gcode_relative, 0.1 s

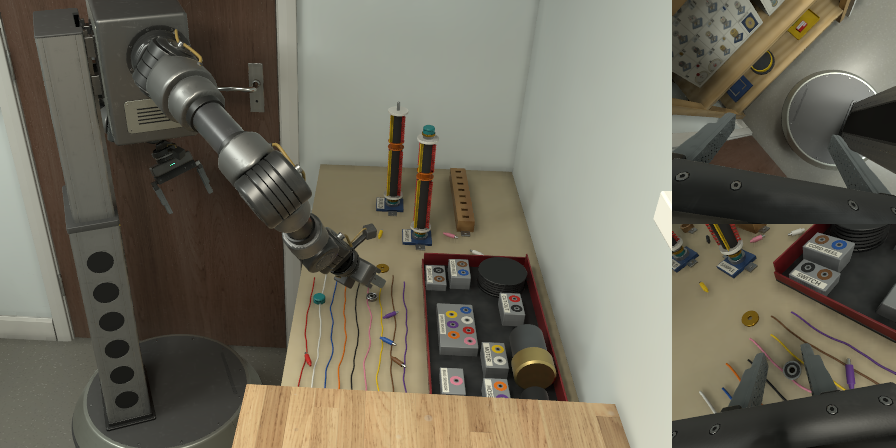R 453 -412 827, 64 32 -70, 44 -90 0, 40. L 133 105 808, 30 -34 -89, -95 -18 -25, 110. Base. Camera -96 -1647 1814, 30 79 -53, 94 -34 1

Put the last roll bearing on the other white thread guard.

T1 G91 G1 X0.0 Y-0.1 Z-2.3
